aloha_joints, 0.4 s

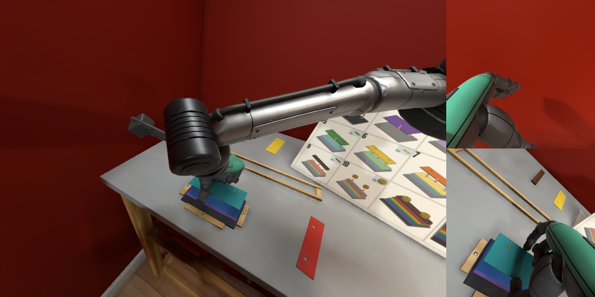R joints 147 35 -111 128 85 -99 130, 476 -119 31, 0 -2 -100, 71 -70 1, 28, tips 16 17 107, 16 76 108, 6 45 63, -10 43 56, -22 41 51. L joints 109 124 -15 134 111 -87 109, 340 349 333, 72 -40 -57, -43 -90 9, 96, tips 15 12 123, 21 -106 124, 4 -106 125, -13 -107 122, -28 -104 102. Torso joints 77. Base. Head -20 14. Camera 257 -32 308, 75 -33 -57, -32 -94 13
[1.896, 2.164, -0.270, 2.336, 1.945, -1.523, 1.902, 1.00, 0.015, 0.012, 0.123, 0.021, -0.106, 0.124, 0.004, -0.106, 0.125, -0.013, -0.107, 0.122, -0.028, -0.104, 0.102, 2.566, 0.614, -1.939, 2.228, 1.481, -1.726, 2.273, 0.29, 0.016, 0.017, 0.107, 0.016, 0.076, 0.108, 0.006, 0.045, 0.063, -0.010, 0.043, 0.056, -0.022, 0.041, 0.051, 0.077, 0.000, 0.000, 0.000, -0.350, 0.250]

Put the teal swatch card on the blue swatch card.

[1.896, 2.164, -0.270, 2.336, 1.945, -1.523, 1.902, 1.00, 0.015, 0.012, 0.123, 0.021, -0.106, 0.124, 0.004, -0.106, 0.125, -0.013, -0.107, 0.122, -0.028, -0.104, 0.102, 2.565, 0.613, -1.937, 2.234, 1.482, -1.728, 2.281, 0.13, 0.016, 0.024, 0.106, 0.017, 0.070, 0.106, 0.006, 0.045, 0.063, -0.011, 0.043, 0.056, -0.021, 0.041, 0.051, 0.077, 0.000, 0.000, 0.000, -0.348, 0.250]
